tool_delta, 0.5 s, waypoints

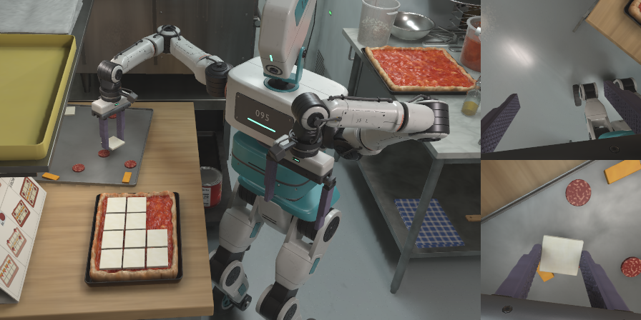R -360 1061 1524, -3 100 -2, -57 -4 -82, 58. L 176 810 933, 0 100 0, -78 0 63, 128. Base. Camera 1114, 4 59 81, 100 -7 0

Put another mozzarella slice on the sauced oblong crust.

R675589478496503460499 L500500500
